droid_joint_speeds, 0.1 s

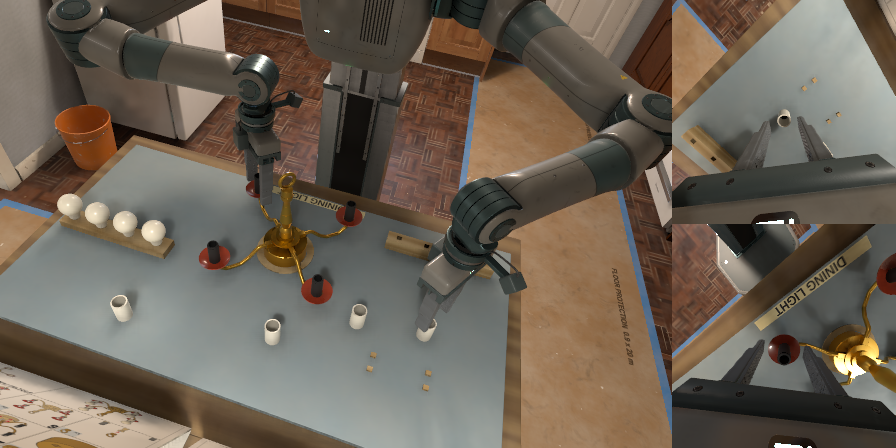R joints 77 32 -92 128 -105 90 141, 441 -101 67, 0 0 -100, 71 71 0, 72. L joints 82 48 -89 95 -96 85 -74, 635 317 87, 0 0 -100, 86 -50 0, 50. Torso joints 789. Base. Camera 1111 212 757, -67 -13 -73, -30 95 10

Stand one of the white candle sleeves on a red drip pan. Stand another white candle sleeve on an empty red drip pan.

[0.11, -0.01, 0.09, 0.05, 0.16, 0.07, 0.03, 0.44, 0.00, 0.00, 0.00, 0.00, 0.00, 0.00, 0.00, 0.61, 0.000, 0.000, 0.000, 0.00]
